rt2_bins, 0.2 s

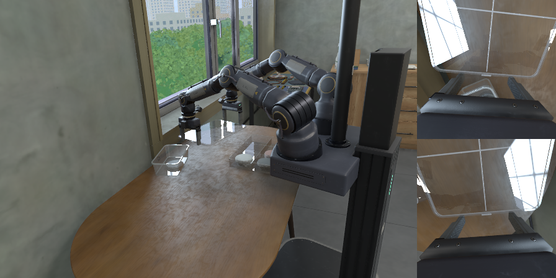R 655 -279 832, 0 -2 -100, 100 -3 0, 101. L 665 79 832, 0 1 -100, -100 3 0, 100. Base. Camera -333 1101 1398, 61 -71 -37, -77 -63 -6

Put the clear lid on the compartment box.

0 109 128 139 127 126 133 22 105 129 139 127 127 132 23 128 128 128
